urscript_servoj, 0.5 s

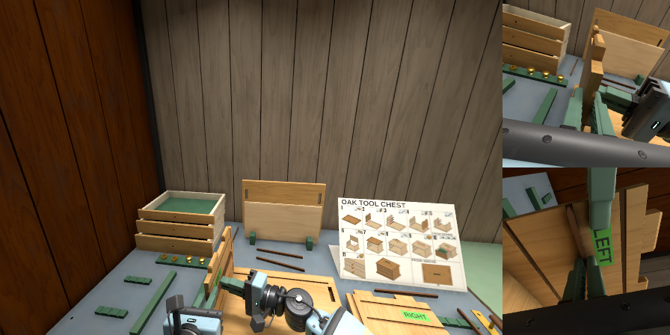R joints 54 18 -51 77 -59 23 9, 591 37 138, 45 89 -3, 1 3 100, 5. L joints 39 23 -50 116 -25 -57 57, 539 70 165, 96 -21 -18, -21 -98 3, 12. Torso joints 489. Base. Head -4 17. Camera 144 -7 618, 95 -7 -29, -7 -100 0
servoj([0.9450, 0.3165, -0.8935, 1.3381, -1.0291, 0.3988, 0.1618]) # right
rq_move(243) # right
servoj([0.6780, 0.3962, -0.8704, 2.0310, -0.4283, -0.9925, 0.9952]) # left
rq_move(227) # left
set_torso([0.489])
set_base([0.000, 0.000, 0.0000])
set_head([-0.0715, 0.2964])

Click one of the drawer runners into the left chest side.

servoj([0.9438, 0.3206, -0.8911, 1.3402, -1.0274, 0.4024, 0.1609]) # right
rq_move(216) # right
servoj([0.6770, 0.4025, -0.8705, 2.0355, -0.4211, -0.9854, 0.9933]) # left
rq_move(254) # left
set_base([0.000, 0.000, -0.0002])
